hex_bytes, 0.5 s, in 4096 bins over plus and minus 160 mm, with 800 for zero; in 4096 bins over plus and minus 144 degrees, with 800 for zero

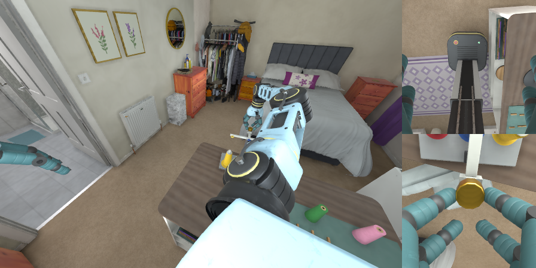R 303 476 643, 0 100 0, -98 0 18, 22, tips 18 -18 132, 19 20 132, -19 15 130, -19 -14 131. L -319 227 110, 0 100 0, 50 0 87, 112, tips 19 66 131, 19 -66 131, -19 -66 131, -19 66 131. Base. Head -60 39. Camera 773, 1 64 77, 100 -1 0

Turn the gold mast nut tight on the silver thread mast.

8047F4803800805817F4C80091A7608006756E680069371980096C71D800800800800800800000800800800800800800800800800800800800800800800800800
